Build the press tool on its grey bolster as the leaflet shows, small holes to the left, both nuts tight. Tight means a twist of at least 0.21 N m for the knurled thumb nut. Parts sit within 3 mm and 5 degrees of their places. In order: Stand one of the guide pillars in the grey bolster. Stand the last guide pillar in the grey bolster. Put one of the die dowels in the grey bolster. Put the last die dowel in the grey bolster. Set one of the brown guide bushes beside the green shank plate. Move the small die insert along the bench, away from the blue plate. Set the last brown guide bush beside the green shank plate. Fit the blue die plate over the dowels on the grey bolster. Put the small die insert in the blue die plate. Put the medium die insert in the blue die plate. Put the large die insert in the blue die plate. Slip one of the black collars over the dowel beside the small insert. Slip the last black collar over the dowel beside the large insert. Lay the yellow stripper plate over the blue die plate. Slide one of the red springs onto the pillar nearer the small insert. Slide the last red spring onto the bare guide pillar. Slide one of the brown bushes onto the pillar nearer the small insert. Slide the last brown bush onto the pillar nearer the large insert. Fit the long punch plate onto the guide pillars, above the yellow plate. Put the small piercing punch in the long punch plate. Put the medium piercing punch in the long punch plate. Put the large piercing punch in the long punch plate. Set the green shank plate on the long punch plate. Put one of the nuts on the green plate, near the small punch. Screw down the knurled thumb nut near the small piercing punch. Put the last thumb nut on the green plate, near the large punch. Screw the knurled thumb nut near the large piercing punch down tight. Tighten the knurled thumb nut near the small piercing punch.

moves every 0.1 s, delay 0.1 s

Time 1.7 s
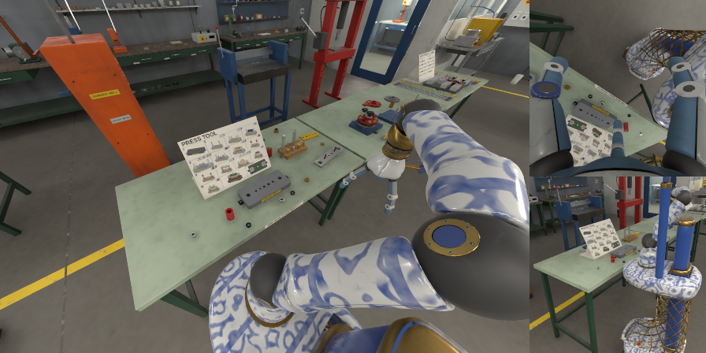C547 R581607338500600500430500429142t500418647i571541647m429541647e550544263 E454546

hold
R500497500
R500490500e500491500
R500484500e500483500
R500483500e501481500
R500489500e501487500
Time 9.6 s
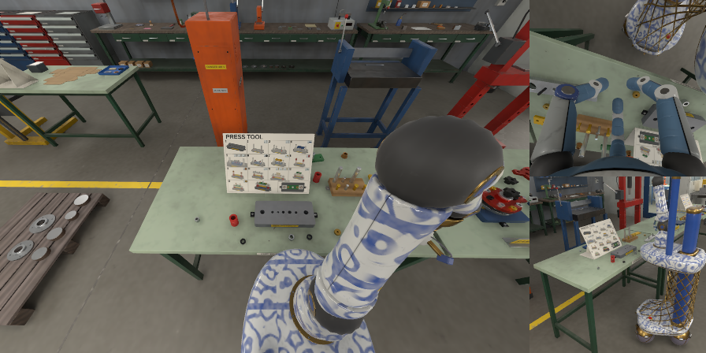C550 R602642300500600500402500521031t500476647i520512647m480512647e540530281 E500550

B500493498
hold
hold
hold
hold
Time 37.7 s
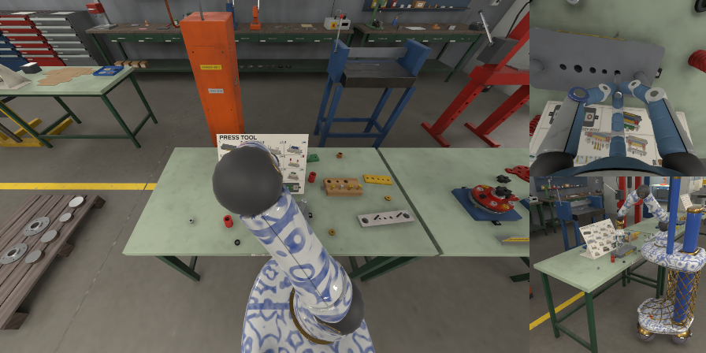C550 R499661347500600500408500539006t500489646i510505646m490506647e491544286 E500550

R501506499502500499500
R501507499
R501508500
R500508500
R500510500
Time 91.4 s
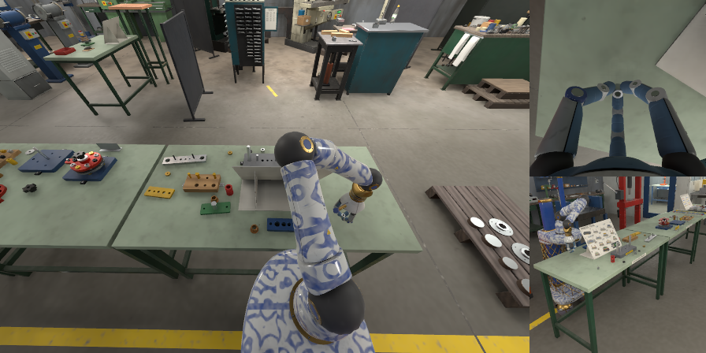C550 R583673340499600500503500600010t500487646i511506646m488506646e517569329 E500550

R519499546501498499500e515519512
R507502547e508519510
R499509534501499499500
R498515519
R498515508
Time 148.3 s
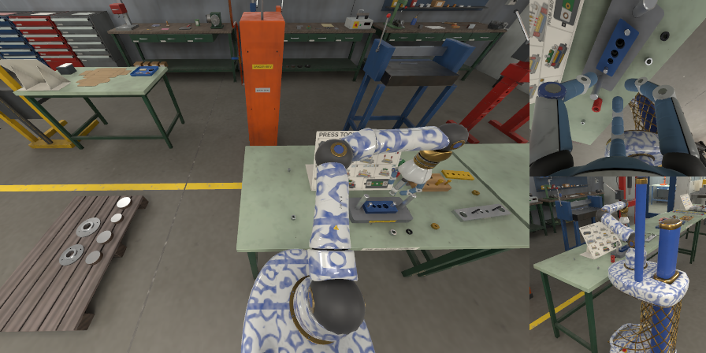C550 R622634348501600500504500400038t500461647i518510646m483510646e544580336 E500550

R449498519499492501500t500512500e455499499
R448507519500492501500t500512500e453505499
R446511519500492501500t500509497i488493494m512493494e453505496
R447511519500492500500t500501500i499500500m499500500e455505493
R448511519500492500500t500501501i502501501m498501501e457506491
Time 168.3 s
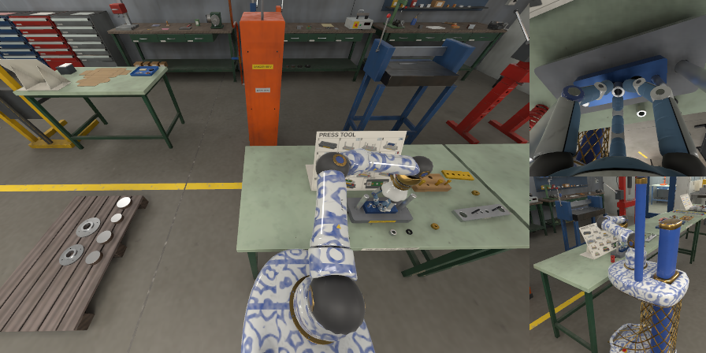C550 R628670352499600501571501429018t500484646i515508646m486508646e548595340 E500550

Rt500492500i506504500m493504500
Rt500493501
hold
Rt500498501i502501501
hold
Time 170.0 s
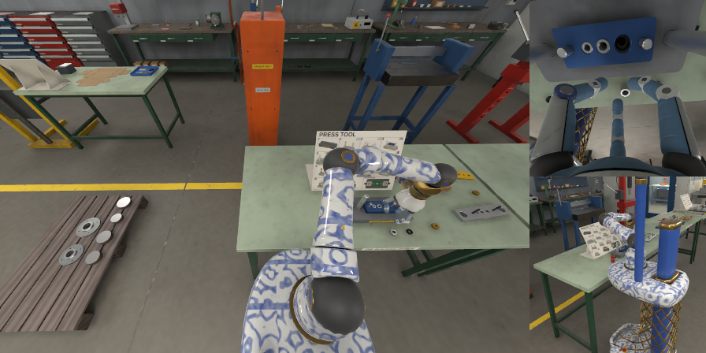C550 R633664335500600501584501446034t500475647i522513647m479512646e553589338 E500550

R505518483499494500500
R502515493499497500500
hold
hold
hold
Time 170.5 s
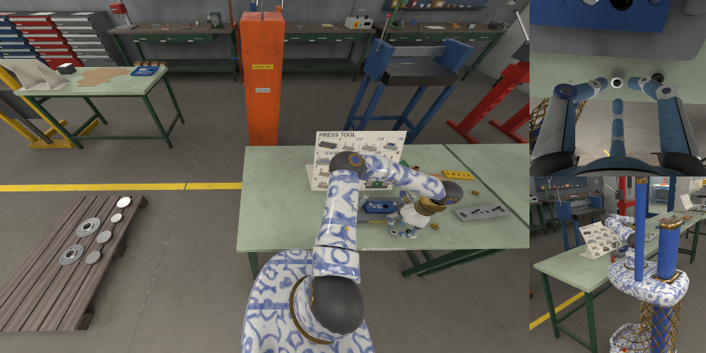C550 R636671326500600500590500456034t500475647i522513647m479512646e557592337 E500550

hold
R500505499
R500511497
R500516497
R500517498
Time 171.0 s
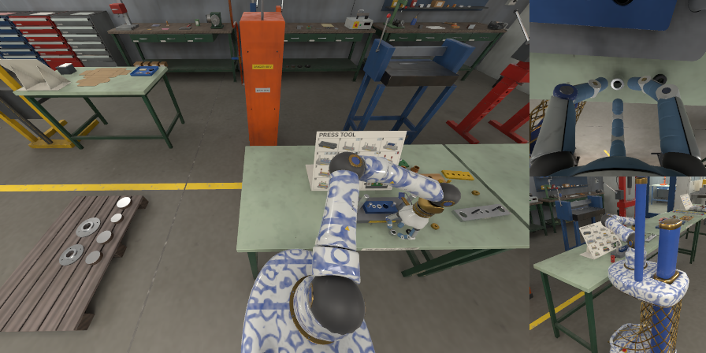C550 R636674325500600500590500456034t500475647i522513647m479512646e557593337 E500550

R500514499
R500510499e502508501
R500505500e501507501
hold
hold
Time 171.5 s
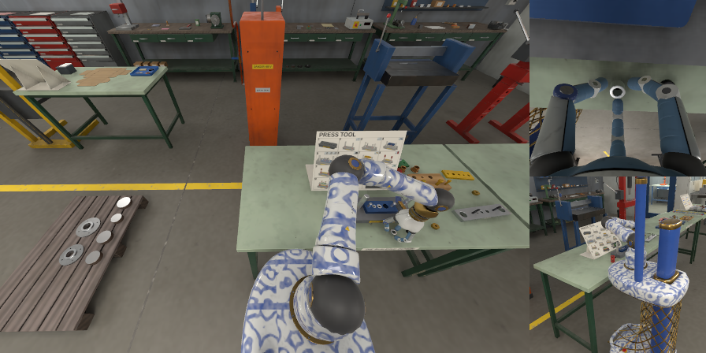C550 R636680325500600500590500456034t500475647i522513647m479512646e558596338 E500550

hold
Rt500506500i495497500m504498500
Rt500511500i490495500m509495500
Rt500512500i490494500m509494500
Rt500505500i495497500m505497500
Rt500503498i496497497m503498498
Rt500509494i488493492m511493493
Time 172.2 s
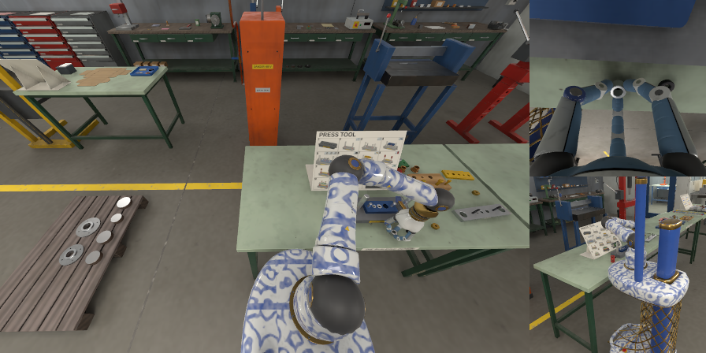C550 R636680325500600500590500456020t500483648i516509648m484510647e558596338 E500550

Rt500515491i481489487m518489488
Rt500516492i480489488m520489488
R500495501
R500486501m519489489
R500474507500498500500
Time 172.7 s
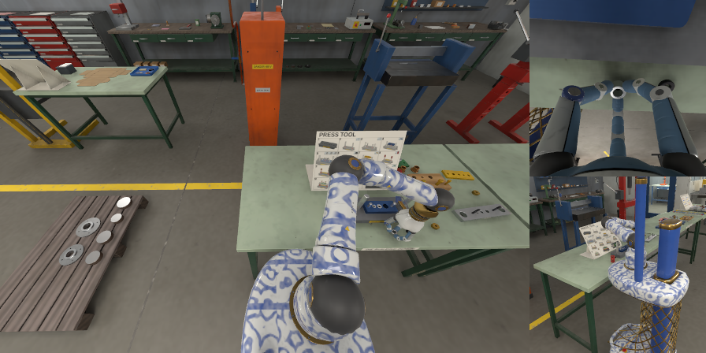C550 R636679325500600500590500456018t500484646i514508646m485509646e558596338 E500550

R499464518500496500500
R499463530500492500500e492487499
R499468541500489500500e494493500
R499479546499488501500e498496499
R499489548500488501500e502500499
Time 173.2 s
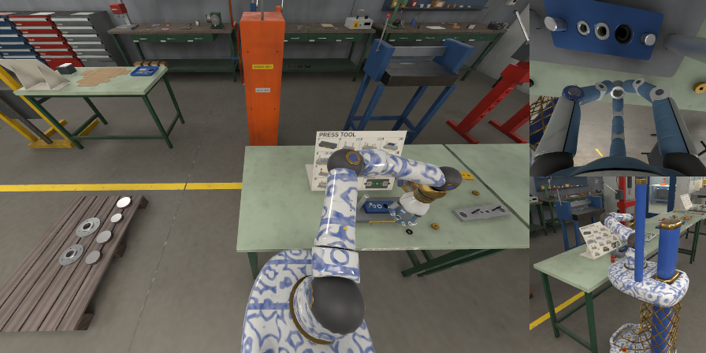C550 R636663337500600500594500466018t500484646i514508646m485509646e555589337 E500550

R499501537501490500500e503506501
R499514520e502509502
R500516507501498500500e501509502
R500509501
R500502500
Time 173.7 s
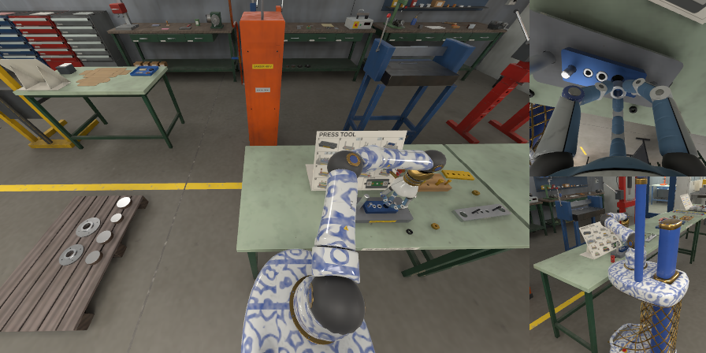C550 R635664352500600500598500479018t500484646i514508646m485509646e556592337 E500550

hold
hold
R500502500
R500504500
R500506500
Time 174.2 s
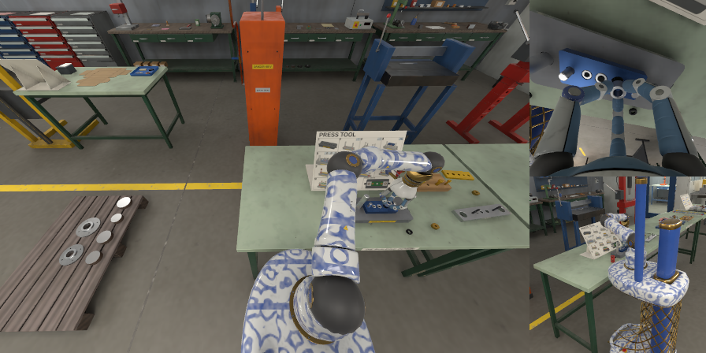C550 R635666352500600500598500479018t500484646i514508646m485509646e556593338 E500550

R500507500
R500507500499500500500i481490489m518488489
R500506499
hold
R500502500
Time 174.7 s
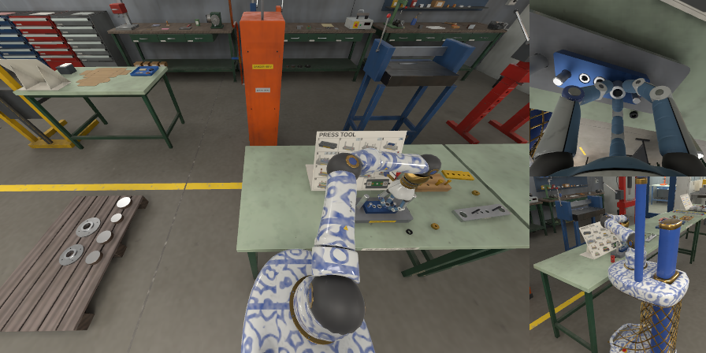C550 R635669352500600499598500479018t500484646i514508646m485509646e556594338 E500550

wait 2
Rt500512494i486492492m514491492
Rt500504498i495497498m505497498
Rt500499500i501500500m499500500
Rt500499500i501501500m499501500
Rt500498500i501501500m499501500
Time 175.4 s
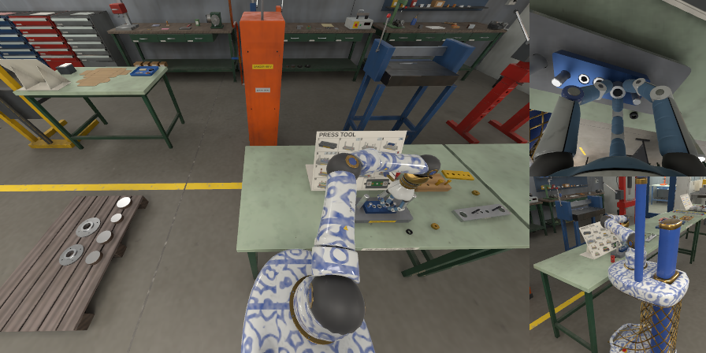C550 R635669352500600499598500479020t500483646i515509646m484509646e556594338 E500550

Rt500498500i501501500m498501500
Rt500494500i505503500m495503500
Rt500494500
Rm497502500
hold
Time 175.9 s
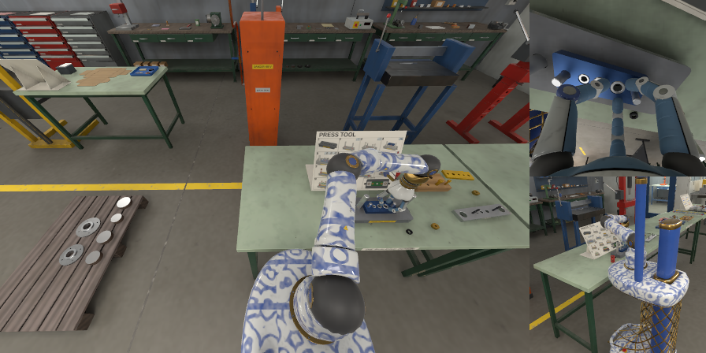C550 R635669352500600499598500479028t500478647i518511646m480511646e556594338 E500550

Ri501501500
R500499500
hold
R500499500
R500497500
R500489500
R498480499
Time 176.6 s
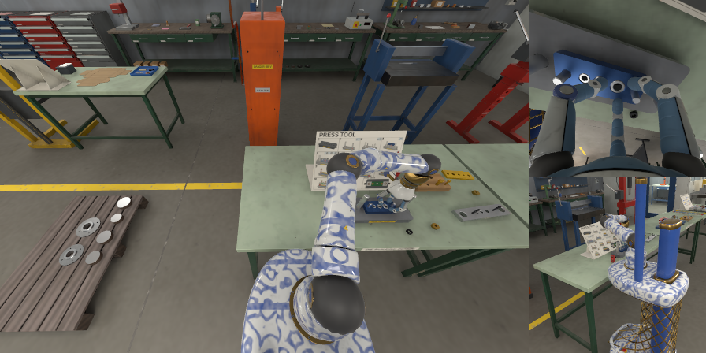C550 R635668352500600499598500479034t500475646i522513646m478513646e556594338 E500550

R490471494500496501500e489483498
R480467487500492501500e478479499
R467478480500487500500e464478500
R457493474500484500500e456481500
R452501472500482500500
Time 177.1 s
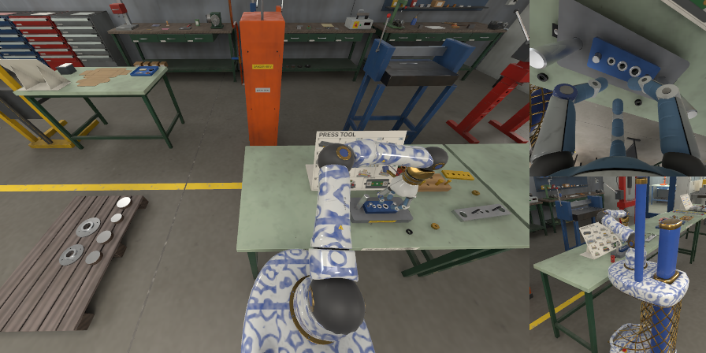C550 R625656346500600500600500493034t500475646i522513646m478513646e547585337 E500550

R451503471499482501500
R451503471499482501500e457485492
R452504471499481501500
R453507471499481500500
R454512472498483500500e462489486
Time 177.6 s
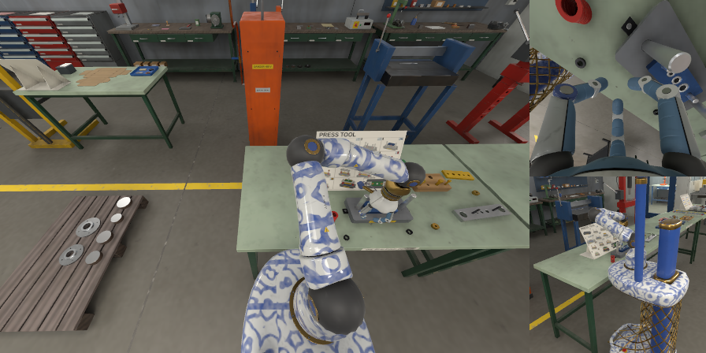C550 R600658331500600501597499526034t500475646i522513646m478513646e523575334 E500550

R461524477498486501500e472500492
R471535483499489501500e484508499
R484534490499493501500e495511504
R494525495e501510506
R499514498
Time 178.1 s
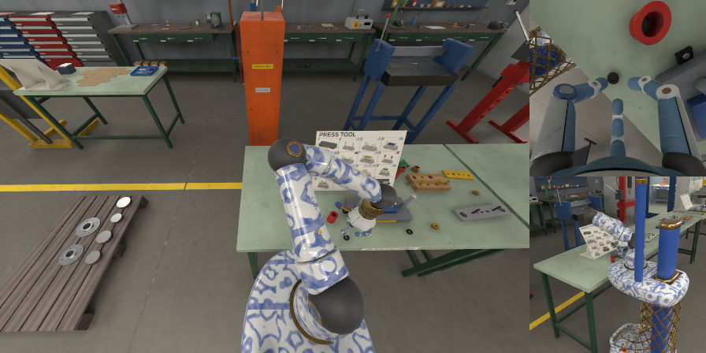C550 R585671322500600500589500545034t500475646i522513646m478513646e511575331 E500550

R500505500500500500500
R500500500
hold
R500500499
R500503496
R500507493
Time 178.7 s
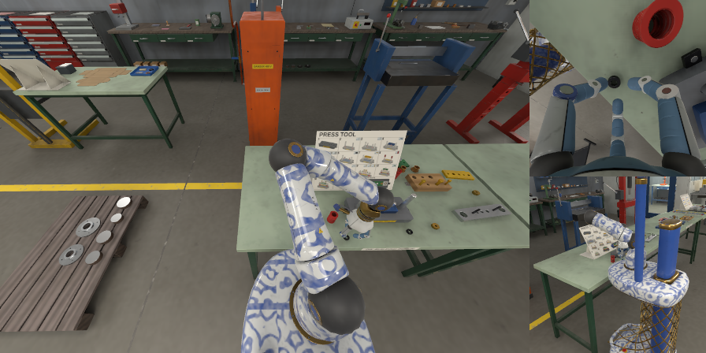C550 R584674321500600500589500545034t500475646i522513646m478513646e511576332 E500550

R501513495
R500516498
R500514500
R500510500
hold
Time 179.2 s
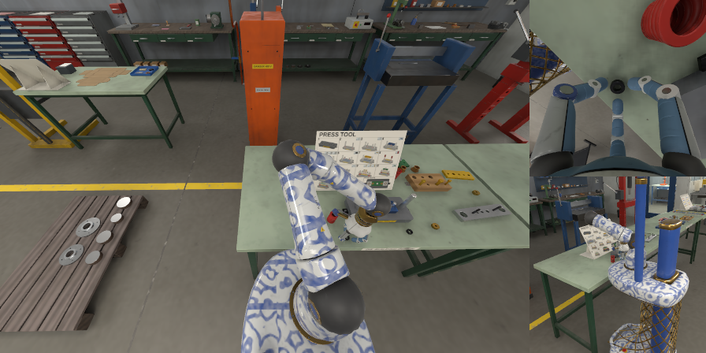C550 R585680320500600500589500545034t500475646i522513646m478513646e514579333 E500550

R500501500
Ri501500500
hold
Rt500502500i499499500m502499500
Rt500508500i493496500m506496500
Rt500512500i491494500m510494500
Ri490494500
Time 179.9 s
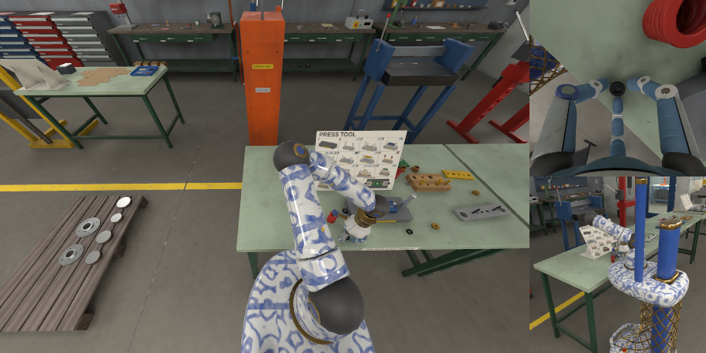C550 R585681320500600500589500545031t500477646i520512646m480512646e514580334 E500550

Rt500508496i490494495m511494495
Rt500515491i480489487m520489487
R500501500t500521486i473484479m527484479
R500497500t500519489i476486483m525486483
R499495500t500513493i481489487m519489487e497500499
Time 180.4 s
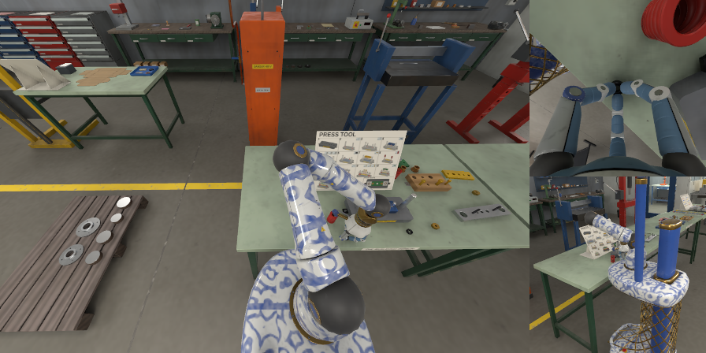C550 R585680320500600500589500545010t500488644i511507644m489506644e514579334 E500550

R500489500t500514492i480489486m520489486e495497498
R500484500t500515491i479488485m521488485
R503472502500499500500t500516491m522488484
R506461506t500516490i478487484e495481489
R512455513500498500500e499482490
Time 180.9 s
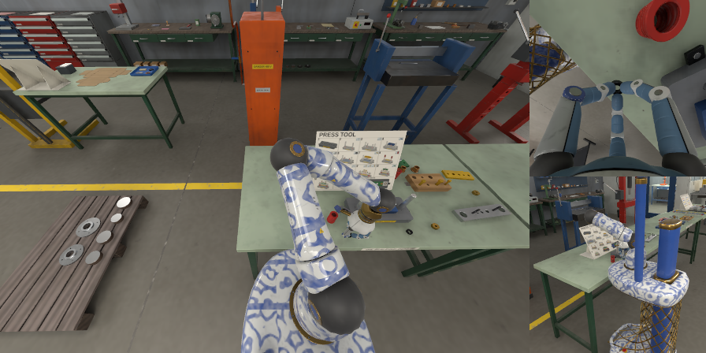C550 R585671320500600500589500546010t500488644i511506644m489506644e512576331 E500550

R519455520500496500500e506486494
R526459527500495500500e515491499
R531465532499494500500e523495503
R534470535500493500500e529499506
R536474536500493500500
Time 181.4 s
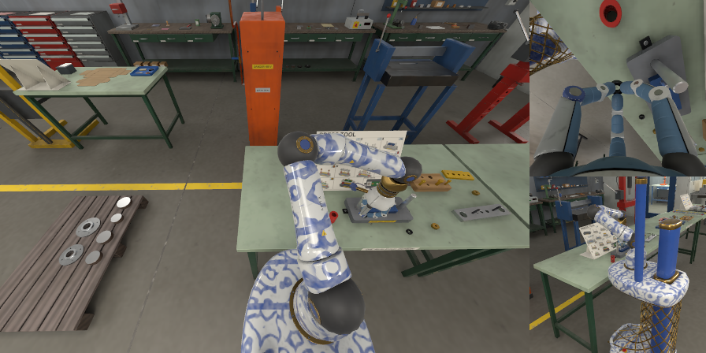C550 R596651331500600500586500552010t500488644i512506644m489506644e517569329 E500550

R537483538500493500500
R536495537501493500500
R528517529501494500500e529518510
R519535520501496499500e520524512
R509538510e509520509
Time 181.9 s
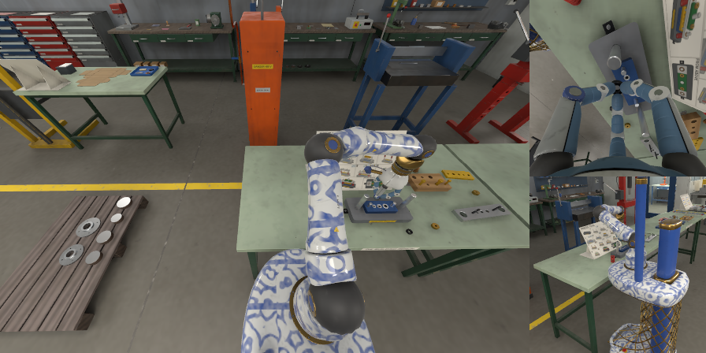C550 R614649350499600498578502562010t500487644i512506644m489506644e535573334 E500550

R503529503e503513506
R500516500
hold
hold
hold
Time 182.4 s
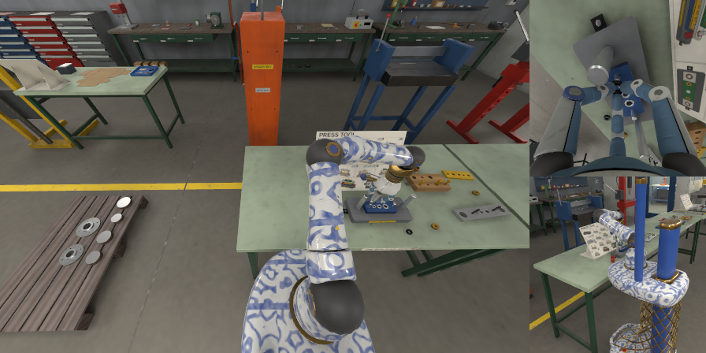C550 R616659352500600499578500563010t500487644i512506644m489506644e537580337 E500550

R500503500
R501506500499499500500
R501508500
R501508500
R500510500
R500513500
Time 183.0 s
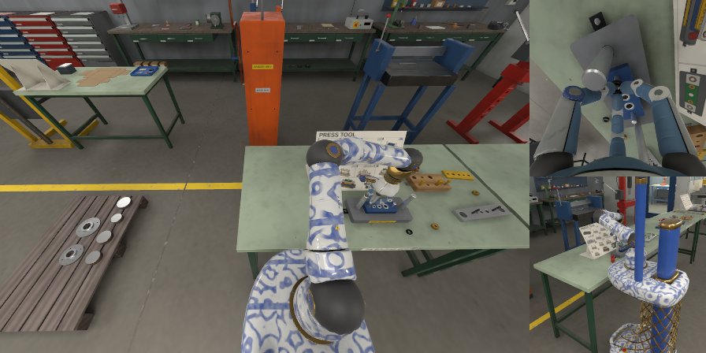C550 R616662352500600499577501563010t500487644i512506644m489506644e538582337 E500550

R500515500
R500513500
R500508500
hold
hold
